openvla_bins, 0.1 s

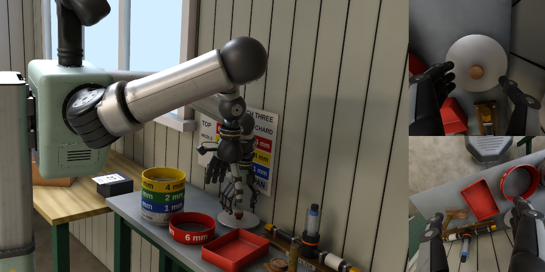R 62 147 1320, -6 96 26, -43 -26 87, 126, tips 0 -75 145, 23 74 147, 0 74 147, -23 74 147. L 127 248 1637, -6 96 27, 90 -6 43, 83, tips 0 52 145, 23 -50 147, 0 -49 147, -23 -50 146. Base. Camera 720, 6 -96 -26

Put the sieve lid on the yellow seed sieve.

128 128 128 128 128 128 255 128 128 128 128 128 128 128 128 128 128 128 128 128 130 128 128 128 128 129 128 127 128 128 131 128 128 131 128 128 131 128 128 128 128
